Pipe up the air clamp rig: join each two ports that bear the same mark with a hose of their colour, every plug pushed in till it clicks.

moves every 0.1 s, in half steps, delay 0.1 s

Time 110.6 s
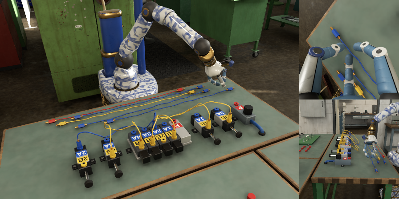C532 R589656538551584519434553447022t500481646i517509647m483510647e499570574

R505518530531520481500
R504516519526516485500
R504512511519510490500e504504493
R503510507512506494500
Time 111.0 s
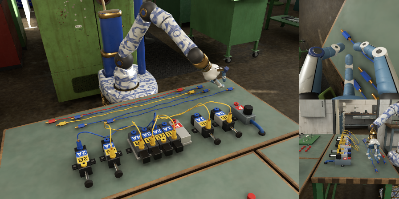C532 R590659544564572527435570469022t500481646i517509647m483510647e497570571

R501506504505504497500
hold
hold
R521510509
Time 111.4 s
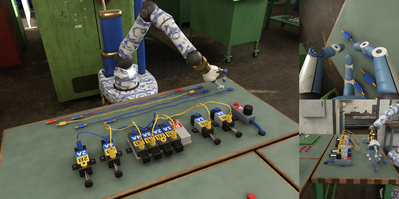C532 R591660544566569528436572473022t500481646i517509647m483510647e498570570

R541522518500500498500
R545534519
R534540514500502498500
R522534509
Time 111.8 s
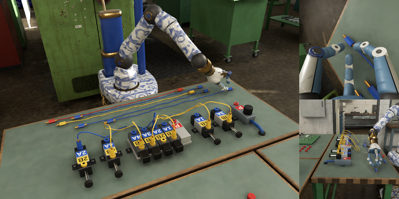C532 R598665547567569528436572473022t500481646i517509647m483510647e502573570

R513528507
R507520504
R506514501
hold
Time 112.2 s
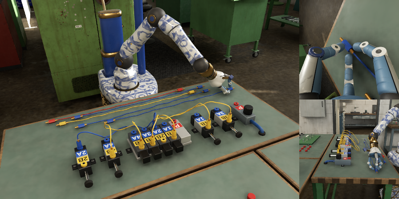C532 R601670549567568528437573474021t500481646i516508646m484508646e506577568

Ri501502501m500503501
Ri501503501
Ri501504501m499504501
Rt500502501i490496500m510497500
Ri485493494m516494494
Rt500502500i487494494m514495494
Ri491498495m508500496
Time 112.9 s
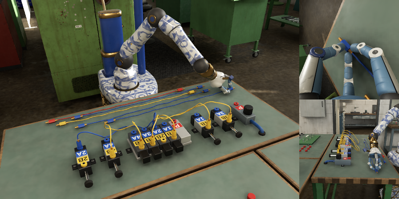C532 R601671549567569528437573474010t500482647i510504646m490504646e507577568

Ri491501496m507502497
R500500500
Ri492500496m507500497
hold
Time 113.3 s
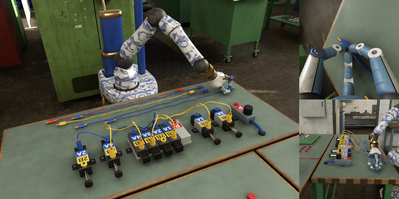C532 R601671549567569528437573474009t500483647i509504645m490504645e507577568

hold
hold
R498488500
R499476498500498502500
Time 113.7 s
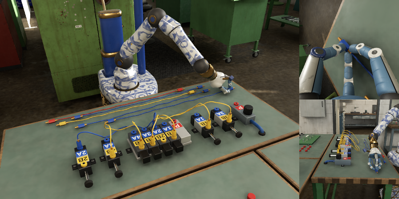C532 R601671549567569528437573474009t500483647i509504645m490504645e507577568

R499472496496490509500
R498478489490482518500
R492480480485476527500
R488476471483472531500
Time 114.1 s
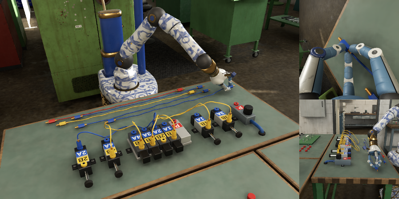C532 R601667548561574530434568467009t500483647i509504645m490504645e507577570

R484472461480470532500
R481472457478470532500
R478470452475472529500
R477470448475470527500
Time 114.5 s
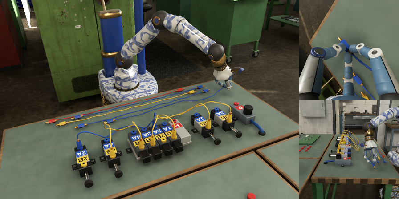C532 R597662540535589529431546444009t500483647i509504645m490504645e513582570

R474470443474470525500
R471472438472470524500
R469470439470470524500
R469472437470470522500
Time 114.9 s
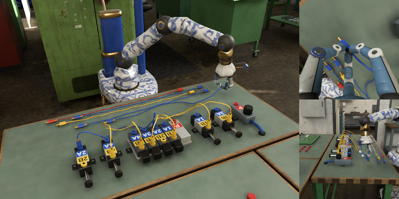C532 R591656528513598515439520423009t500483647i509504645m490504645e518588567

R469474437469470519500
R467476437467470519500
R469478439465470517500
R471480440466470515500
